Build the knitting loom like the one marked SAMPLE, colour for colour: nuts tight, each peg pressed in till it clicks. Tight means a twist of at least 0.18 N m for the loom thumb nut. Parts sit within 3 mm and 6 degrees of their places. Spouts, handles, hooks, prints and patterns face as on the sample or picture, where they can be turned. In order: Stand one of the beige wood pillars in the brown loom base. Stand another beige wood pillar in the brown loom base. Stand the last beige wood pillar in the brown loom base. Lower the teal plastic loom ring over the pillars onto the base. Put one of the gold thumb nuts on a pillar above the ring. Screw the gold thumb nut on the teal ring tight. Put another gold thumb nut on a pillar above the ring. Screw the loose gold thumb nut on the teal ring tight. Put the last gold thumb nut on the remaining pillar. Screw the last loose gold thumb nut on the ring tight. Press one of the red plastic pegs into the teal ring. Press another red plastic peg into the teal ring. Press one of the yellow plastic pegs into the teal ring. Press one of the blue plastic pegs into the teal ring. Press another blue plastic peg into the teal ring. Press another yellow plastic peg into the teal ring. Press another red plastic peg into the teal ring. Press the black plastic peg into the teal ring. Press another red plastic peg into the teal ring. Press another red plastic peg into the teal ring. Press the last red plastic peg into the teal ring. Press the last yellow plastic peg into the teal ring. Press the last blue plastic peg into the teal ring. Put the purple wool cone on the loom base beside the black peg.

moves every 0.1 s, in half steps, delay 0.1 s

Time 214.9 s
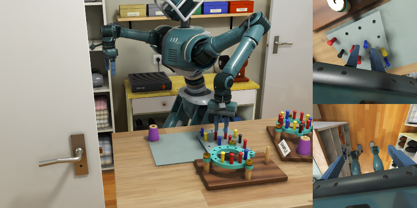C521 R433612663500600500460500592110e431566738 L562648548502600500410501544027e602543587

L500508502
hold
hold
L500514498
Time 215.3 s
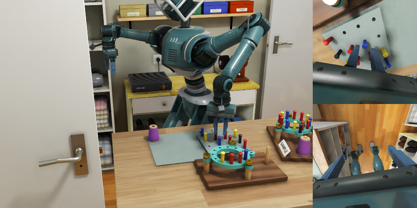C521 R433612663500600500460500592110e431566738 L562651549502600501410501544027e601544586

L500530498
L500538498
L500532500
L498520500
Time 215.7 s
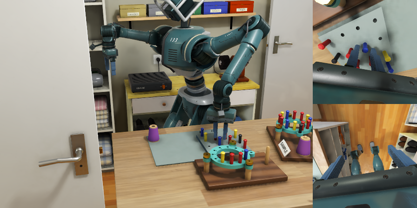C521 R433612663500600500460500592110e431566738 L562657549501600501410501545027e600546583

hold
hold
L502498500498500500472
hold
